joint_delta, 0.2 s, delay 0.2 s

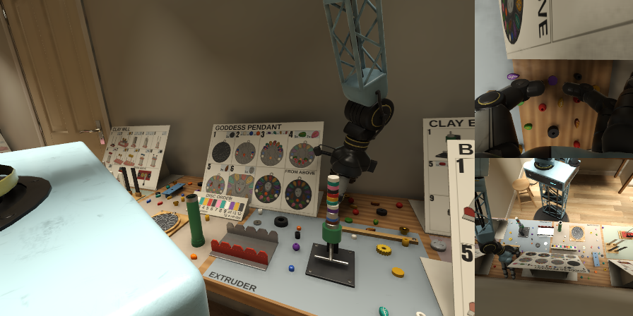R joints -8 55 -2 93 34 33 -43, 769 160 816, 1 28 -96, 93 35 11, 27, tips 0 -27 158, 30 125 157, 0 24 160, -30 125 157. Torso joints 564. Camera 153 -163 1141, 59 77 -26, 78 -62 -8

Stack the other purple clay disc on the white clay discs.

R520522513473507533462501i500500500m500500500r500499500
